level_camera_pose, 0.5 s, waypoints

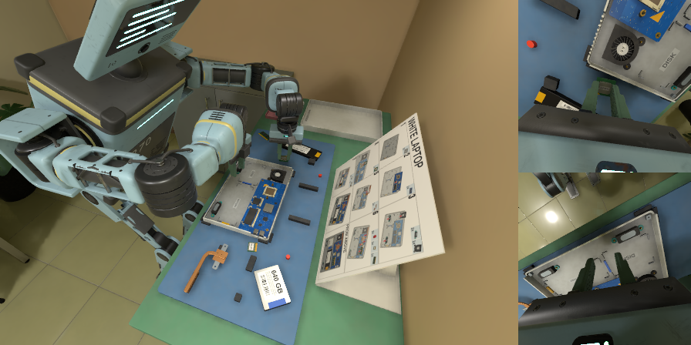R -70 584 601, 0 100 0, 54 0 84, 36. L 96 589 678, 0 100 -1, -99 0 15, 22. Base. Camera 646, 0 71 71, 100 -1 0
R482646400500600500554500584036 L524647420500600499401500515022 B500500500

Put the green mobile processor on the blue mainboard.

R479646368495600498589505545026 L515647396500600500427500431013
